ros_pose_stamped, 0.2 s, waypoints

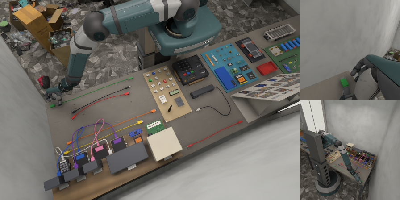R 5 -730 818, 44 -48 -76, -74 -67 0, 20, tips 17 23 108, 17 71 107, 7 44 74. Base. Camera 520 -355 1690, -33 18 -93, 40 92 3
pose: {position: {x: 0.0054, y: -0.7298, z: 0.8176}, orientation: {x: 0.857, y: -0.381, z: 0.317, w: 0.141}}
gripper: {position: 0.0200}
thumb: {thumb_x: 0.0166, thumb_y: 0.0225, thumb_z: 0.1077}
index: {index_x: 0.0167, index_y: 0.0713, index_z: 0.1075}
middle: {middle_x: 0.0065, middle_y: 0.0439, middle_z: 0.0743}
base: {forward: 0.0000, left: 0.0000, turn_left: 0.000}

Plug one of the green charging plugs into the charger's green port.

pose: {position: {x: 0.0122, y: -0.7377, z: 0.8041}, orientation: {x: 0.861, y: -0.375, z: 0.314, w: 0.137}}
gripper: {position: 0.0207}
thumb: {thumb_x: 0.0168, thumb_y: 0.0224, thumb_z: 0.1064}
index: {index_x: 0.0166, index_y: 0.0716, index_z: 0.1074}
middle: {middle_x: 0.0065, middle_y: 0.0439, middle_z: 0.0744}
